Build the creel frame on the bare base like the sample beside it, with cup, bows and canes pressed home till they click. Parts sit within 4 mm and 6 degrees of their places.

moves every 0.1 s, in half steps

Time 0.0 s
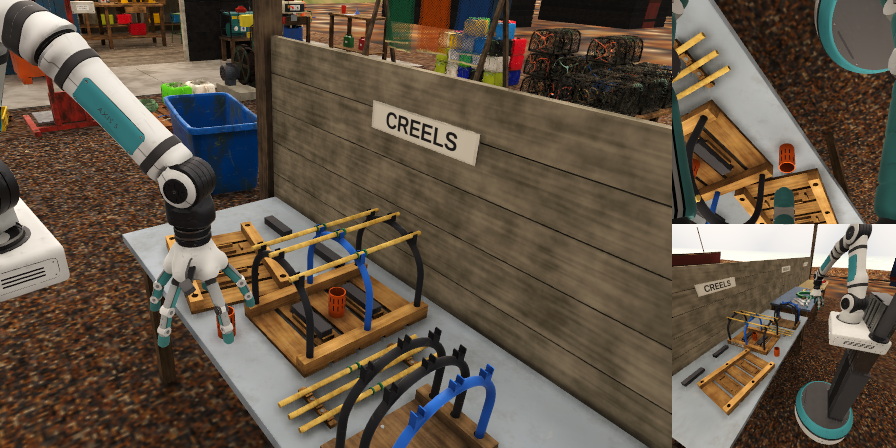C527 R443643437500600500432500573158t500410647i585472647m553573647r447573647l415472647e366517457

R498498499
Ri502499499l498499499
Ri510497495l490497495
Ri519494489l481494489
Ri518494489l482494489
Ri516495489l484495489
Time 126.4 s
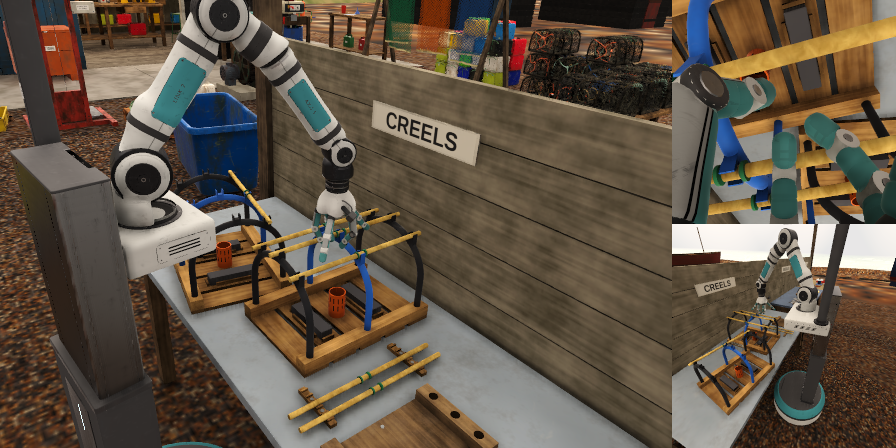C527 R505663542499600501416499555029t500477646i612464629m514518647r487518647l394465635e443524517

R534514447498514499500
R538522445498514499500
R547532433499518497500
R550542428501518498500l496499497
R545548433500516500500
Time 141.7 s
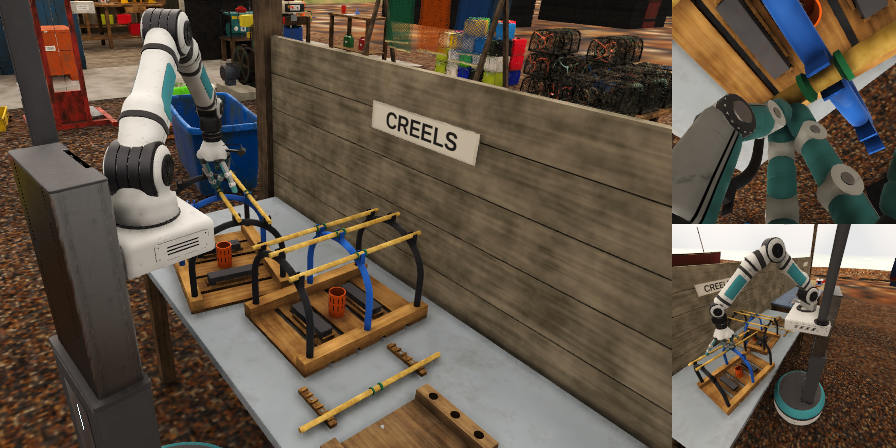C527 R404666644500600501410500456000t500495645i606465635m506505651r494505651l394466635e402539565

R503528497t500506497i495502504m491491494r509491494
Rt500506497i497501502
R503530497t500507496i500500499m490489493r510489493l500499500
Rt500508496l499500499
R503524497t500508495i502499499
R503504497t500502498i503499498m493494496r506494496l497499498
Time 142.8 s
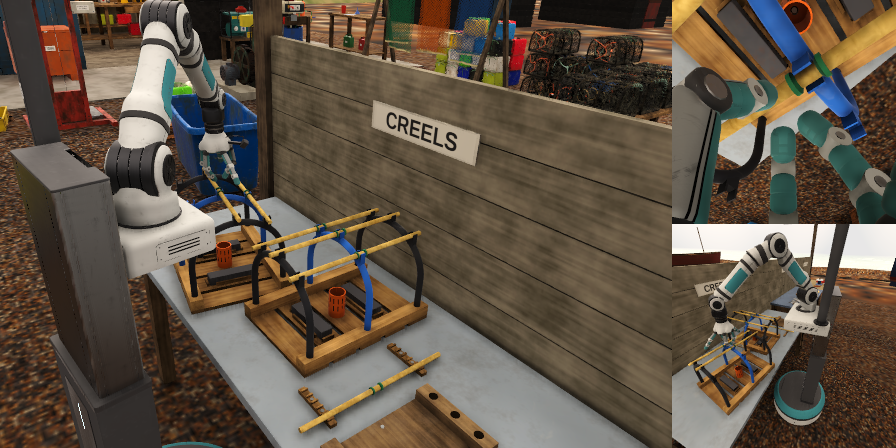C527 R408658640500600500408500460024t500478647i612464629m512516647r488515647l388464630e404533558

R566490426500518500500
R570496422500520500500
R571500420500522500500m500501500
R571500418500522500500
R571502418500520500500
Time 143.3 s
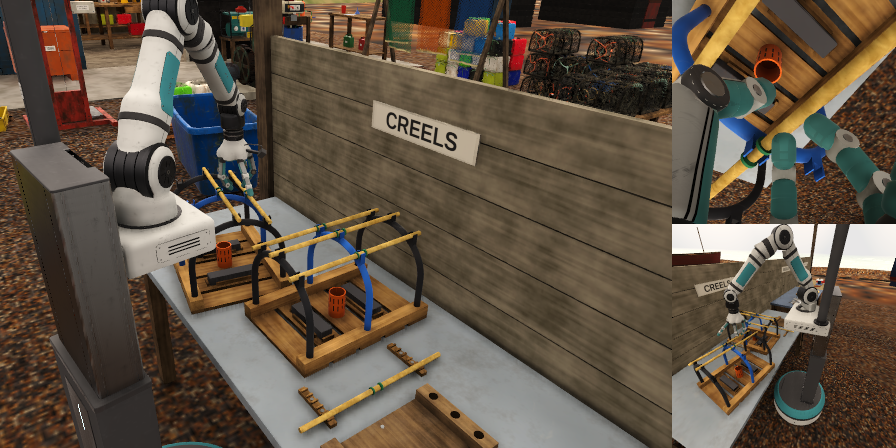C527 R428657619499600500402499479029t500477647i613464629m513518646r487518646l387463629e411525546

R571502418498520499500
R571502418499520497500
R571502418499522497500
R570502417500522500500
R571502418500520500500
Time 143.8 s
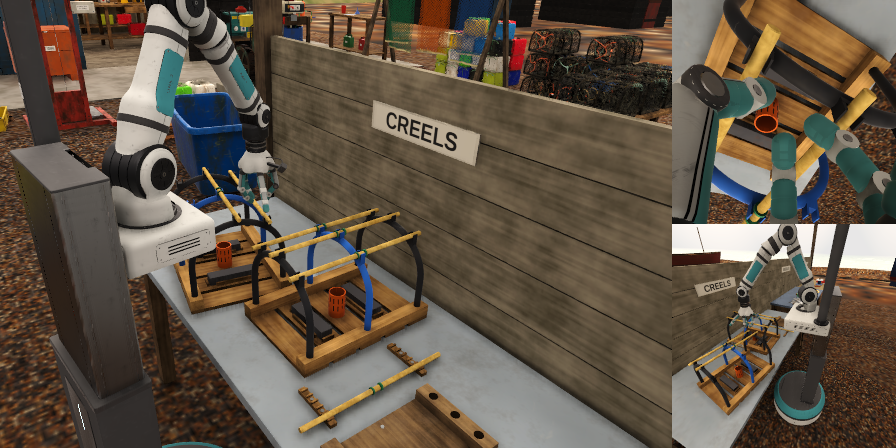C527 R448658597499600500400499500029t500477647i613464629m513518646r487518646l387463629e418520534

R571502418498520499500
R571502418498522499500
R571502418499522497500
R571502418499520497500
R571502418498520499500
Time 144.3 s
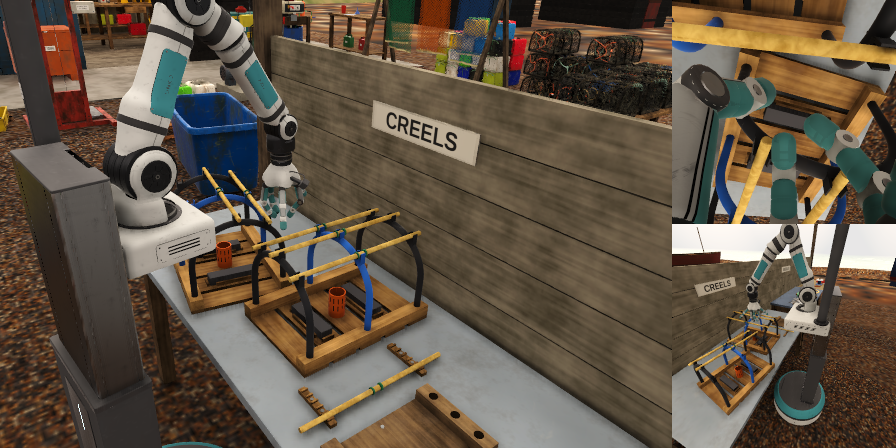C527 R468659574500600500402500520029t500477647i613464629m513518646r487518646l387463629e424518525

R571504418498522499500
R571506418500522500500
R571506418500520500500
R571508418499520497500
R571510420499520497500
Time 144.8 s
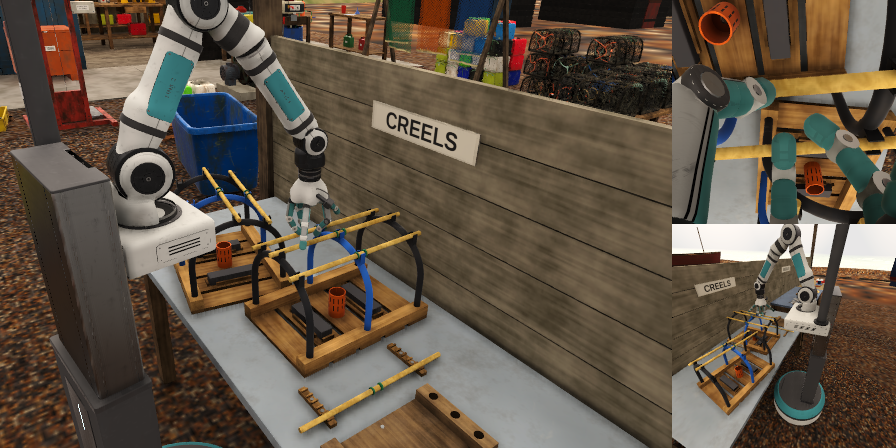C527 R488661552499600501408499539029t500477647i613464629m513518646r487518646l387463629e433519519

R569512423498520499500
R564514430498520499500
R552514442498516499500
R542514451498512499500
R542518451499512497500
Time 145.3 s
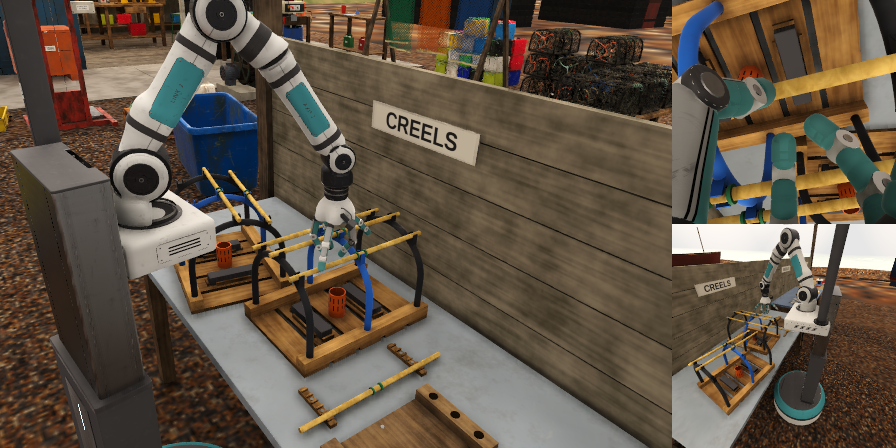C527 R504665534499600500416499554029t500477647i613464629m513518646r487518646l387463629e443523514

R547524444499514497500
R554536438500516500500
R557548436500518500500
R550554441499516497500
R538552453499512497500
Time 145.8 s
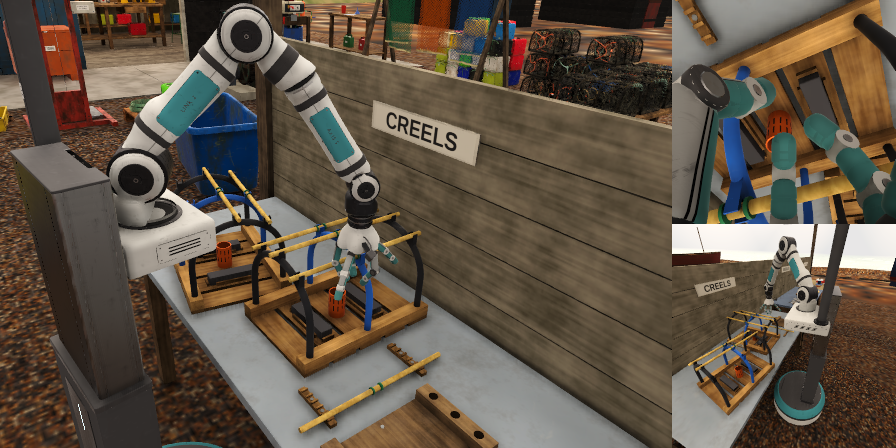C527 R519676518499600500425500566029t500477647i613464629m513518646r487518646l387463629e458533508

R526546466500508500500
R524544471500508500500
R527558468499508497500
R531574464499510497500
R533584460500510500500
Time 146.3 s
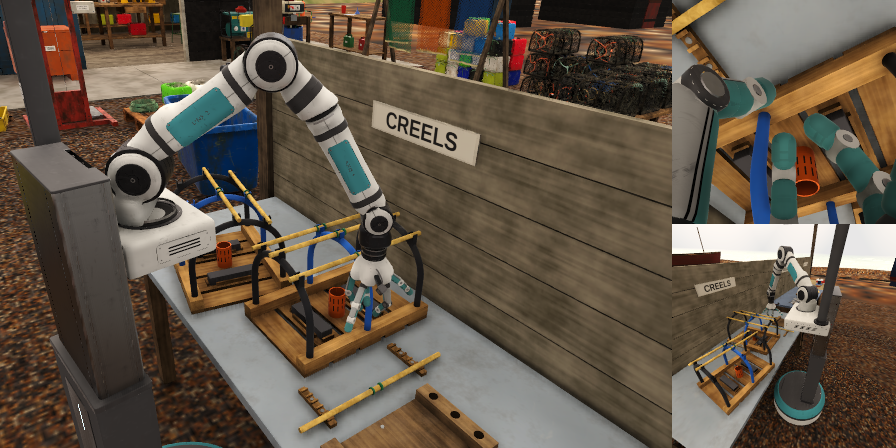C527 R527693509499600500431500572029t500477647i613464629m513518646r487518646l387463629e471546504

R533590460500510500500
R530592463499510497500
R529592465499510497500
R527588468501508498500
R524582471501508498500
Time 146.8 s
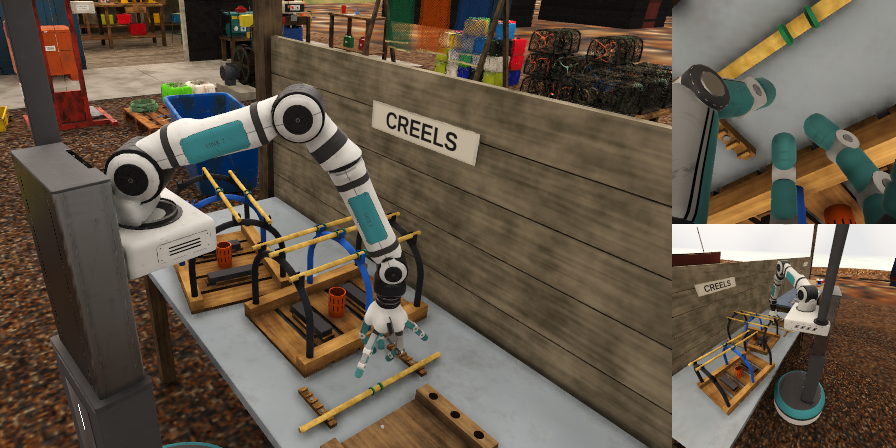C527 R537719498499600500438499578029t500477647i613464629m513518646r487518646l387463629e484569499

R517562477499506497500
R512542483499504497500
R506520492
hold
hold
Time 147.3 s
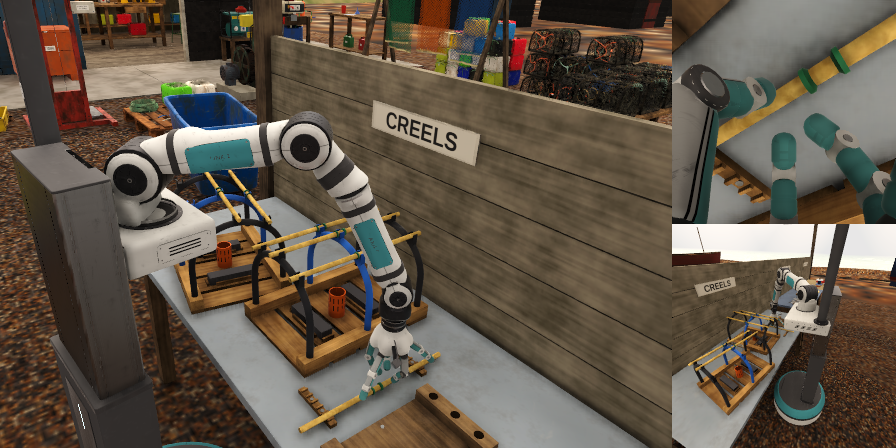C527 R540730495500600500441500580029t500477647i613464629m513518646r487518646l387463629e487580496

hold
hold
hold
R495498502
R495496502
R497496503
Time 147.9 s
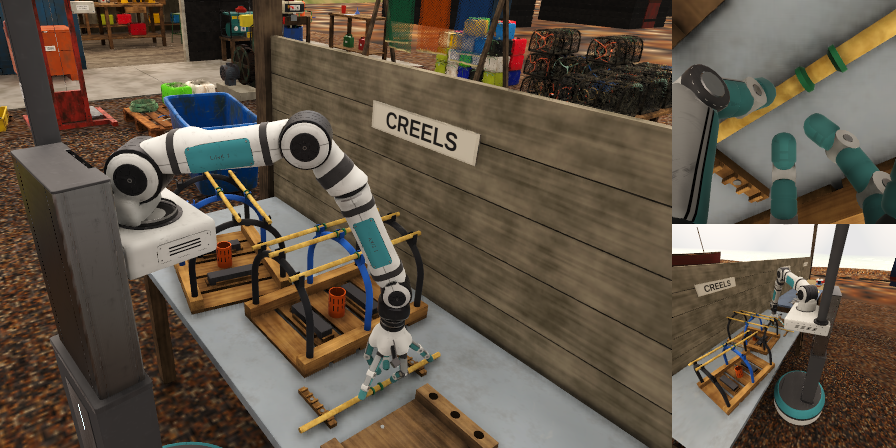C527 R540729495500600500441500580029t500477647i613464629m513518646r487518646l387463629e487579497

hold
hold
R498498499
R498506499
R498522499
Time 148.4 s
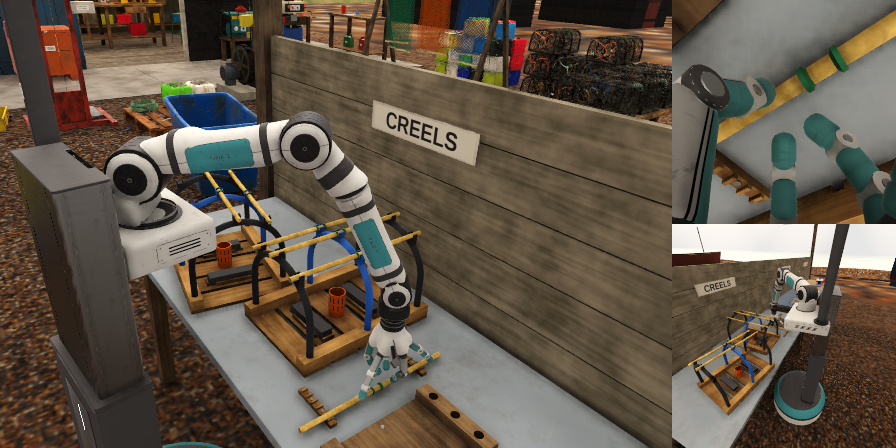C527 R540731495500600500441500580029t500477647i613464629m513518646r487518646l387463629e487580497

R498534499
R498536499
R497528501500502500500
R497512501
hold
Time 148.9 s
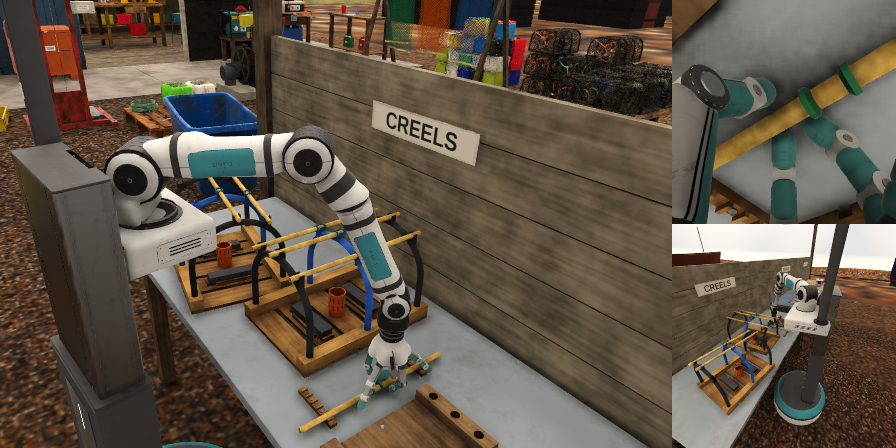C527 R540738495500600500441500581029t500477647i613464629m513518646r487518646l387463629e488587497

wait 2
Rt500503500m499498500r501498500
Rt500505500m497496500r503497500
Rt500505500r503497500
Rt500505500m497496500r503496500
Rt500505500m497496500r502496500
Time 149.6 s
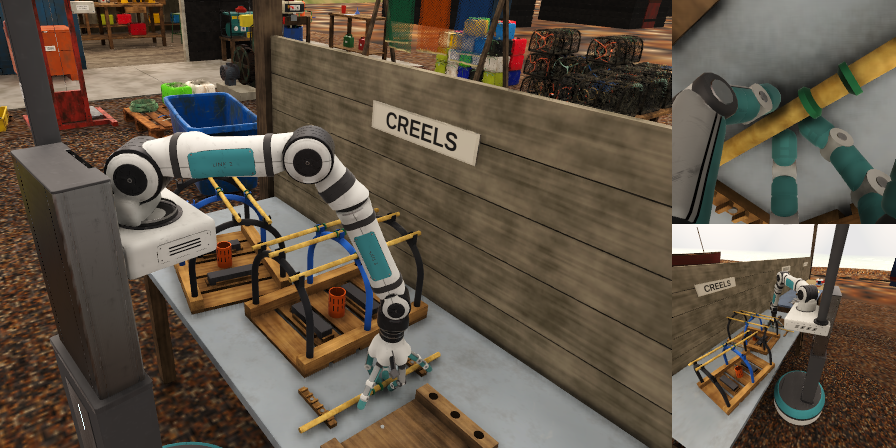C527 R540738495500600500441500581020t500483647i613464629m510514647r489515646l387463629e488587497

Rt500505500m497496500r502496500
Rt500505500m497496500r503496500
Rt500503499m498497499r501498499
Rt500510494i497501503m495492495r505493495l503501503
Rt500517489i495502505m491487490r508488491l505502505
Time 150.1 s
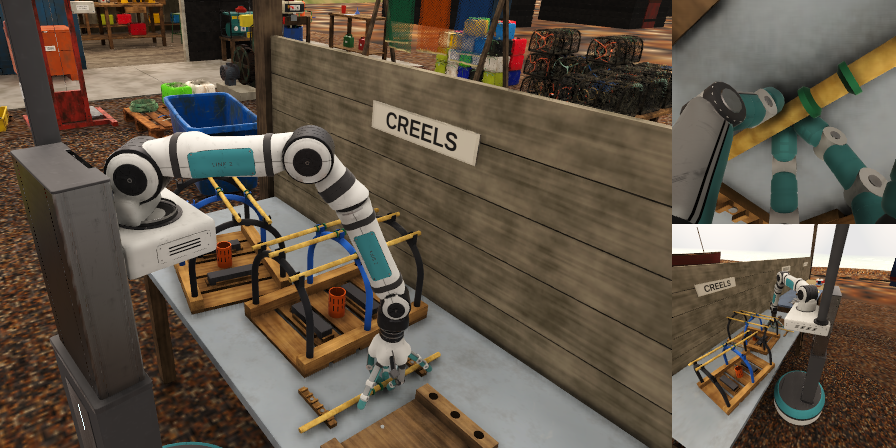C527 R540738495500600500441500581013t500486647i612464629m508512647r491512647l388463629e488587497

Rt500519487i494502505m490485489r509486490l506502505
Ri494502505m491486490r508487491l506502505
Rt500519488i494502505m492485490r508486491l506502505
Ri494502505l506502505
Ri494502504l506502504
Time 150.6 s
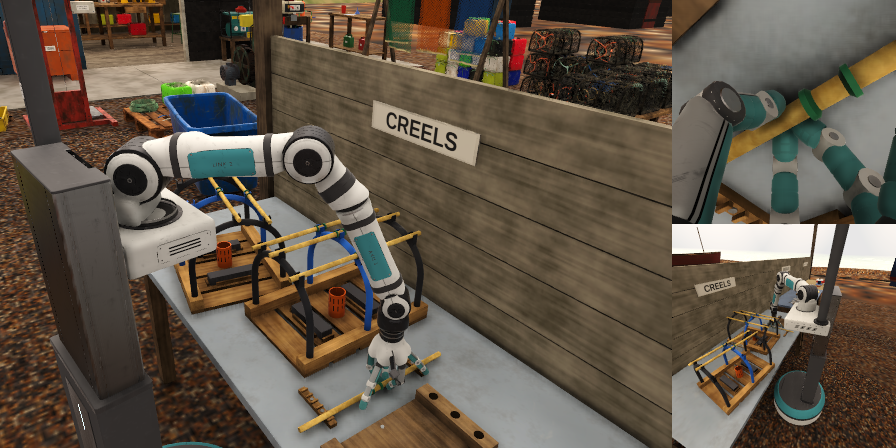C527 R540738495500600500441500581010t500488646i604467637m507512646r493512646l396466637e488587497

R497484501i494502504m492484490l506502504
R495460502500498500500i495501503l506502504
R488428508500496500500i494502504m493484490l507502504
R476400520500494500500
R468388527500494500500
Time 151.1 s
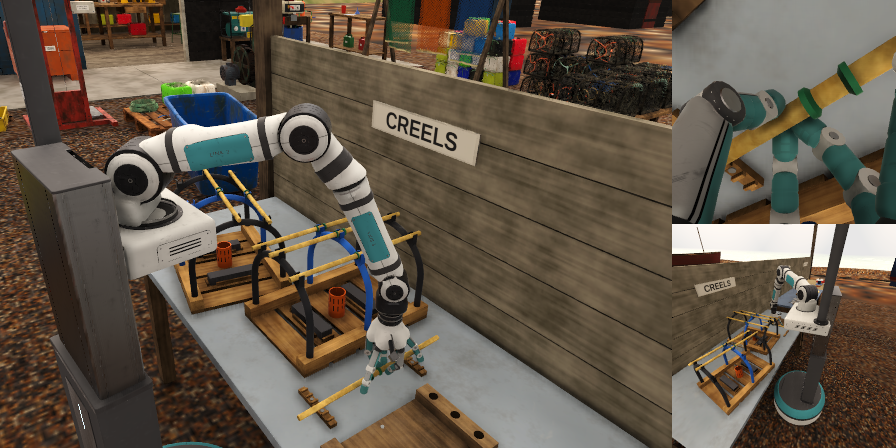C527 R537724497500600500439500579010t500487646i595469643m507511646r493512645l406469643e485573498

R466394527499492502500i499500500r506486492l503501501
R469410526499492502500
R475426522500494500500l503501501
R475430522500494500500i498501501
R469422526499492502500
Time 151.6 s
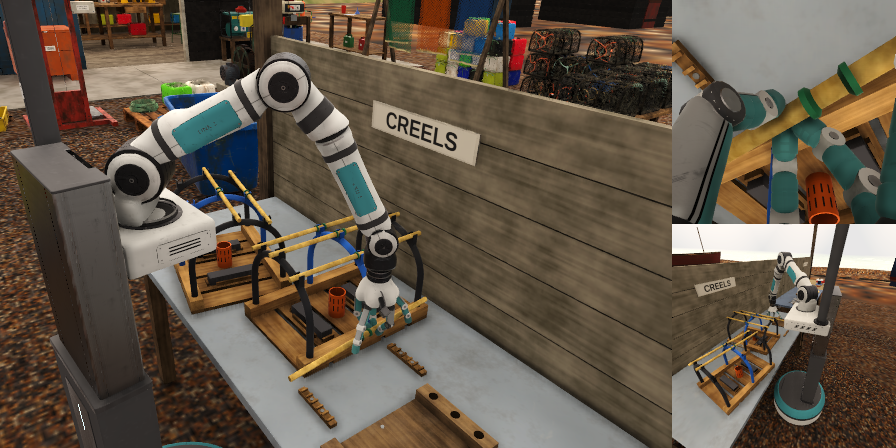C527 R530700504501600500434501575010t500487646i593470643m507511646r493511646l410471645e474551502

R462410531499490502500i497501502
R454398539500488500500
R449404541500488500500
R452424540499488502500
R457446538499490502500i501500499m494483490r505486492
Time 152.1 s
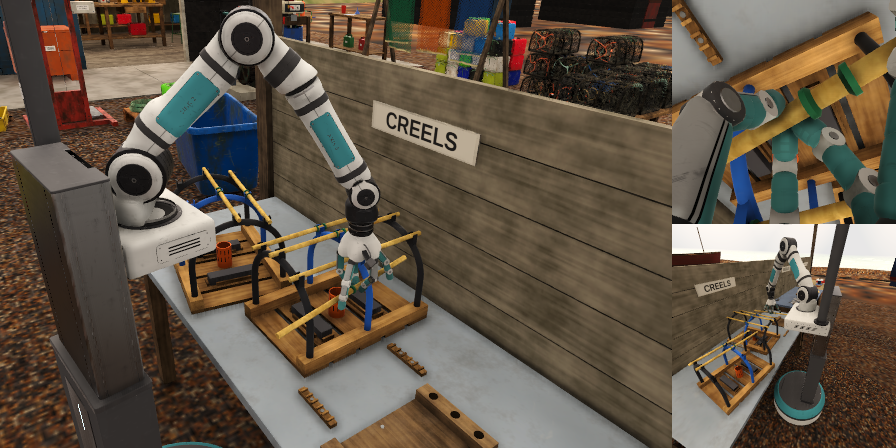C527 R517675514501600499426501568010t500487646i591471645m507511646r493511646l411471645e456531507

R460464535502490501500
R454472539502488501500
R441468548499486502500i498500500
R434466554499484502500
R438472551500486500500
